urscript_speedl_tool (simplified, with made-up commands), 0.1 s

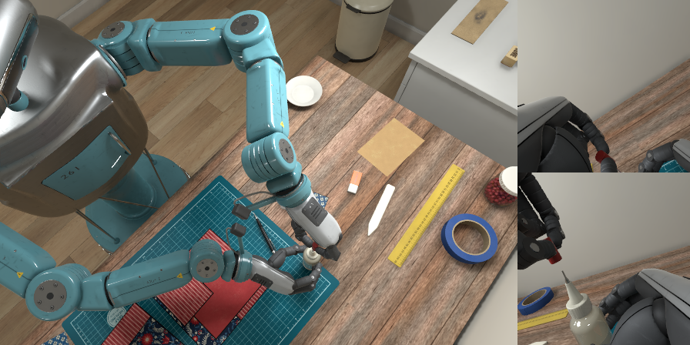R 51 772 143, 74 45 49, 55 0 -83, 31, tips 16 24 124, 22 70 125, 4 69 125. L 60 673 145, 3 98 -18, -81 13 57, 1, tips 18 -34 107, 19 -55 108, 6 -45 63. Camera 1593, -7 91 42, 100 8 0

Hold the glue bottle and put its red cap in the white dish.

right: speedl(in_tool([0.000, 0.000, 0.000, 0.00, 0.00, 0.00]), a=5)
right: rq_move(213)
right: set_thumb([0.000, 0.000, 0.000])
right: set_index([0.000, 0.000, 0.000])
right: set_middle([0.000, 0.000, 0.000])
left: speedl(in_tool([-0.003, -0.002, -0.008, 0.00, 0.00, 0.00]), a=5)
left: rq_move(255)
left: set_thumb([0.000, 0.000, 0.000])
left: set_index([0.000, 0.000, 0.000])
left: set_middle([0.000, 0.000, 0.000])
